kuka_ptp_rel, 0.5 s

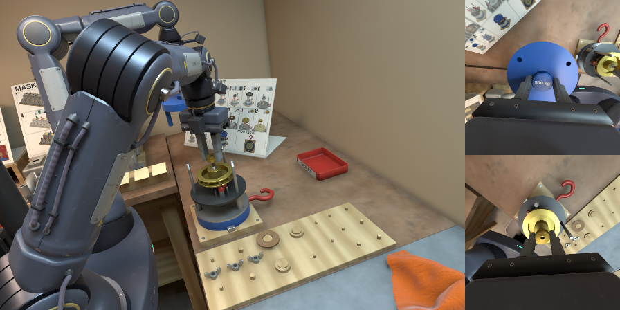R joints -24 42 36 84 -34 81 20, 385 85 206, 0 0 -100, 74 -68 0, 28. L joints -5 0 -10 87 -20 92 -5, 372 346 313, 0 0 -100, 0 -100 0, 43. Torso joints 458. Base. Camera 300 -563 525, 18 87 -45, 95 -28 -16

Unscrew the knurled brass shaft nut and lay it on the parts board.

R: PTP_REL {A1 13.03, A2 -4.77, A3 3.43, A4 0.55, A5 -1.38, A6 2.63, A7 -25.40}
R: GRIP(0.0)
L: PTP_REL {A1 -0.02, A2 0.03, A3 0.02, A4 -0.25, A5 0.01, A6 0.22, A7 -0.04}
L: GRIP(33.5)
SET_torso({t1 -1.2})
